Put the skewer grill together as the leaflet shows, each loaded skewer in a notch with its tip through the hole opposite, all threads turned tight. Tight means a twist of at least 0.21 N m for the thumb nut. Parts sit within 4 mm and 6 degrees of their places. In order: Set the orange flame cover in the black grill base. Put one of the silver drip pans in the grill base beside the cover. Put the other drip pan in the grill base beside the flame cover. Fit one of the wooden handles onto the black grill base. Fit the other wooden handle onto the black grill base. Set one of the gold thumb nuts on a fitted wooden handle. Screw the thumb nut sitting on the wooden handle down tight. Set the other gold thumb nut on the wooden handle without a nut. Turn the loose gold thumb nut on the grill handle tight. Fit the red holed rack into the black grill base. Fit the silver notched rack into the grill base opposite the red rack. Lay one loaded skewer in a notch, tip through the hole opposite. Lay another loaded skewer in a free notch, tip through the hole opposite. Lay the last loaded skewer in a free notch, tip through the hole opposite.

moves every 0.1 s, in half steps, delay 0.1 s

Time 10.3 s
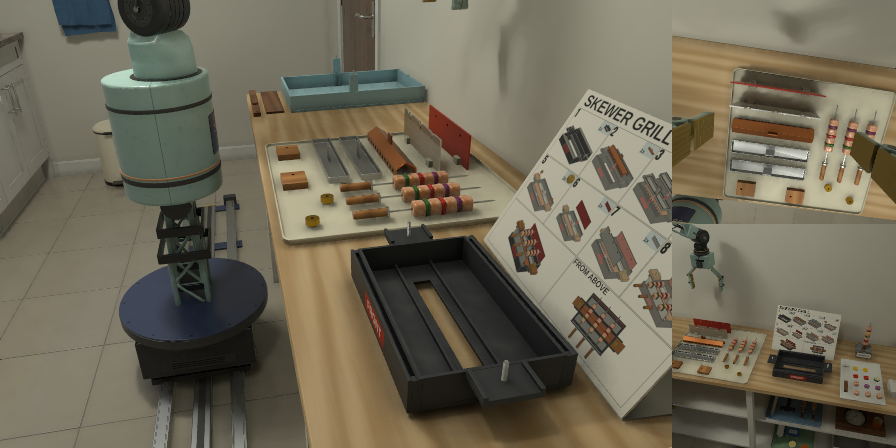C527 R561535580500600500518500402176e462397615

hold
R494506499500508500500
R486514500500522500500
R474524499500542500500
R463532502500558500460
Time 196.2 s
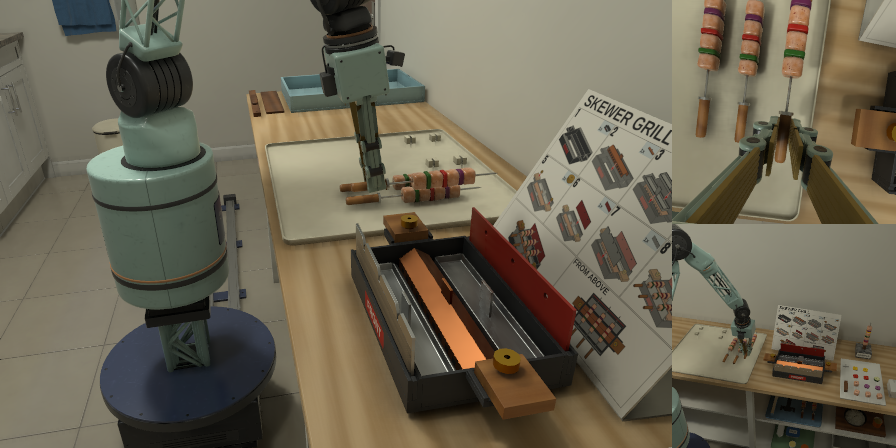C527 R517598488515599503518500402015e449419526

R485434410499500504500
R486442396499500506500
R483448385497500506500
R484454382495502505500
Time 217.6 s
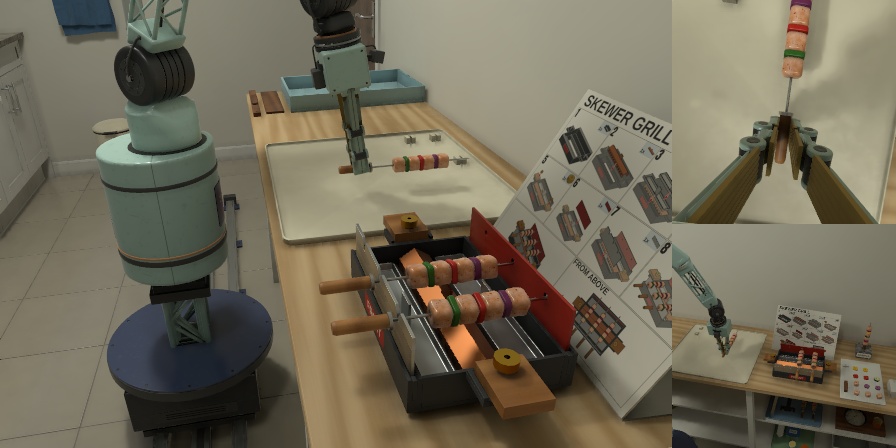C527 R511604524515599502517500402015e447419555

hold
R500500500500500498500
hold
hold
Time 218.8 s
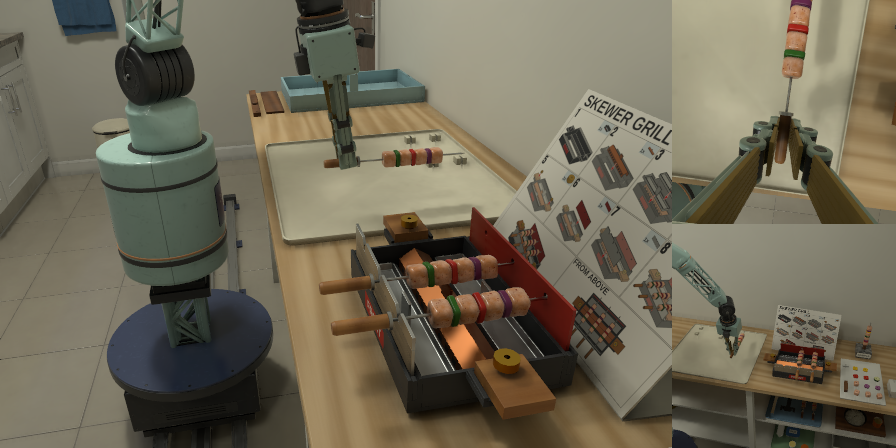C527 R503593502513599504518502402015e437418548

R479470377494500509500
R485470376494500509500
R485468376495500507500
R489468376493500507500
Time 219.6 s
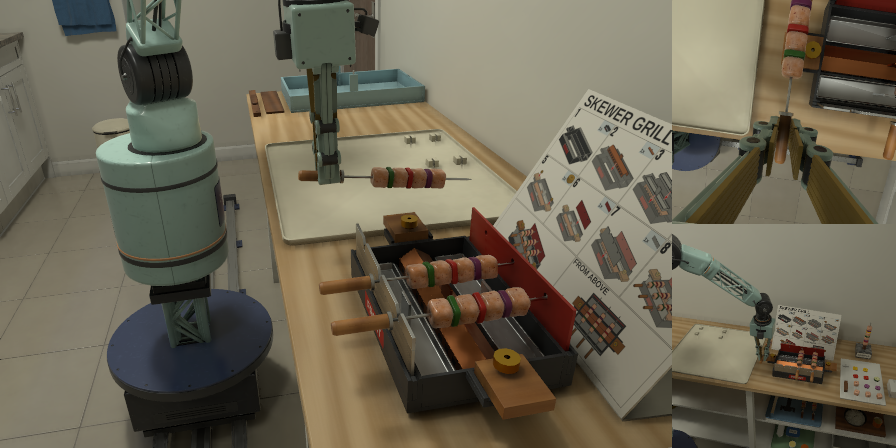C527 R496579449501600502518502402015e438426525

R489504386495500505500
R488524405493500505500
R494538440
R497538473
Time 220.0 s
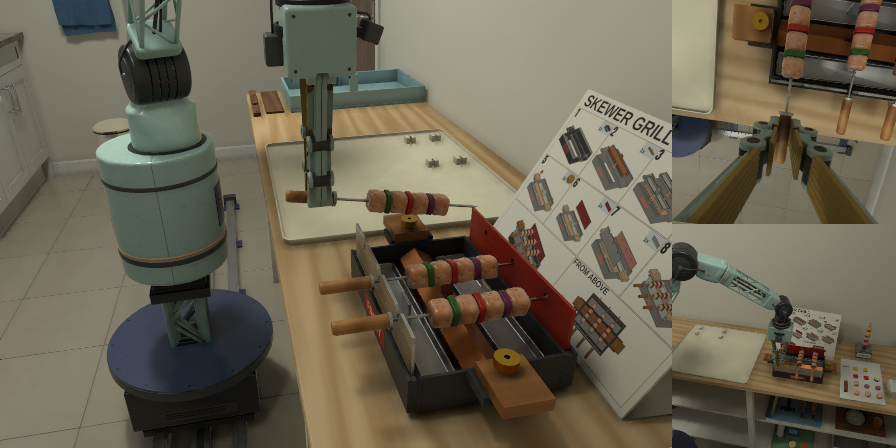C527 R493579426497600502518503402015e441435510

R501524492
R502508500
hold
hold
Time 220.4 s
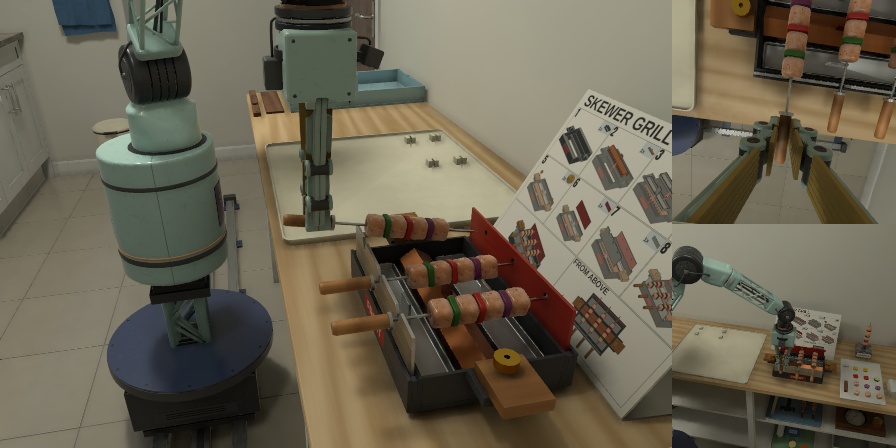C527 R493584422497600499518500402015e442437508

R510504502
R520508503500502498500
R524510504501502496500
R520510503
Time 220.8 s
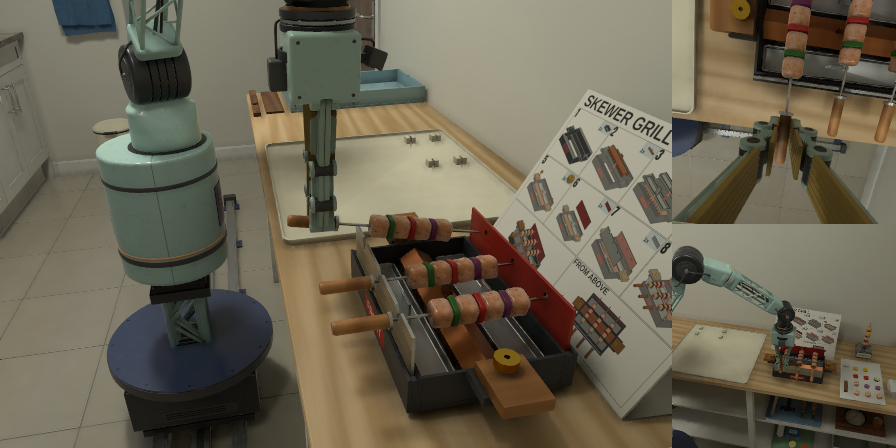C527 R495585422497600499518500402015e444438508

R518512503501498494500
R518518503502498490500
R514526502502500486500
R512532502503502482500
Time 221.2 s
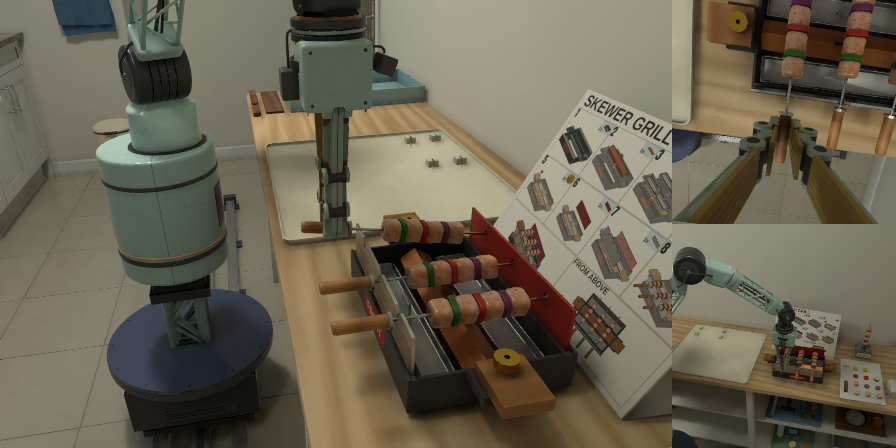C527 R499588423500600500518500402015e445439506

R506532501503500480500
R502530500503500482500
R500522500502500486500
R498516500501500492500
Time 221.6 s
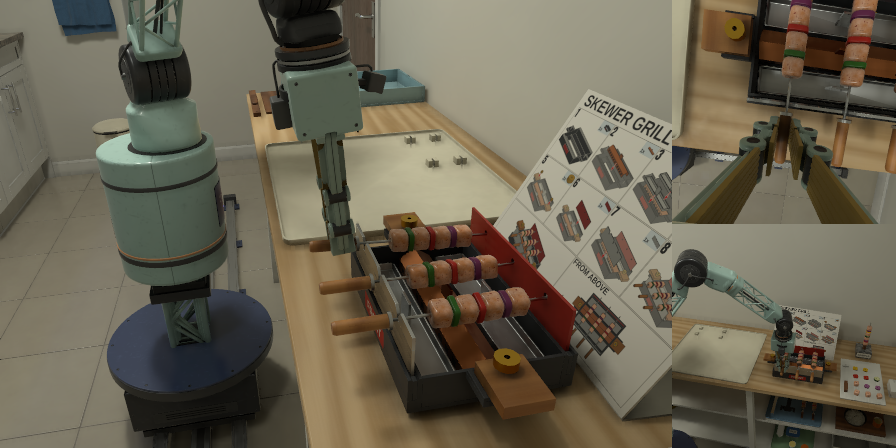C527 R501595423512599502518500402015e443441503

R498508500501500496500
hold
hold
hold
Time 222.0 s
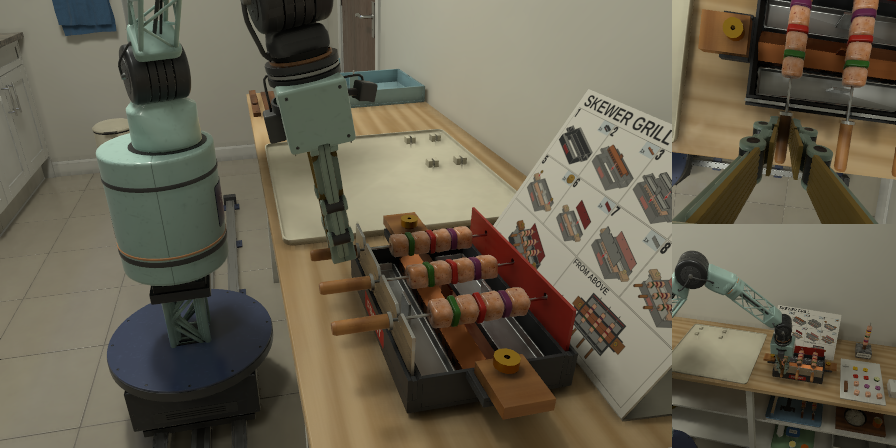C527 R500597423515599503518500402015e442441502

R500500500500500500515
hold
hold
hold
hold
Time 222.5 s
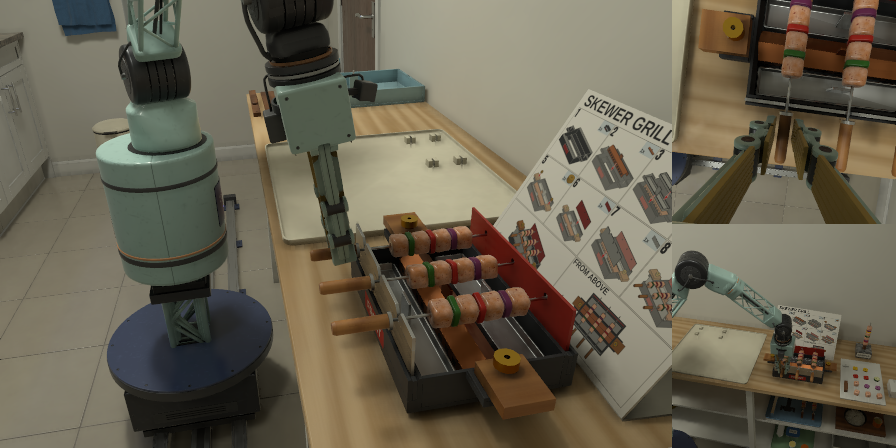C527 R500597423515599503518500402030e442441502

hold
R500496500
R500482500
R500462500
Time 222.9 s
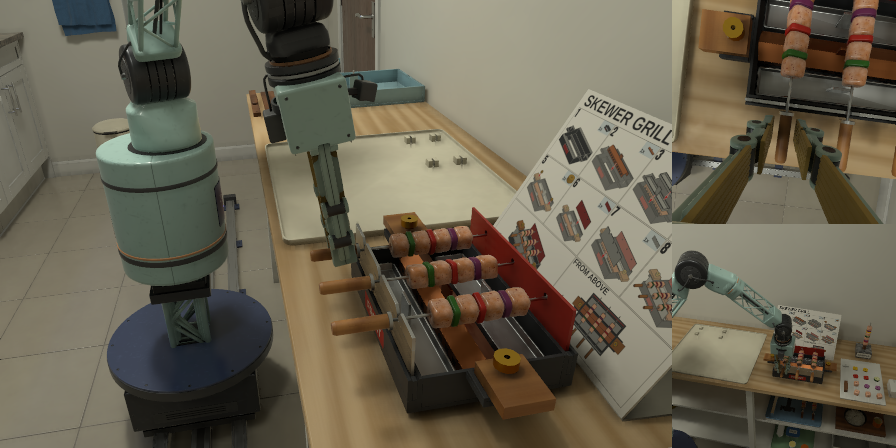C527 R500597423515599503518500402030e441441502

R500438500
R496424499
R482420499
R470420495
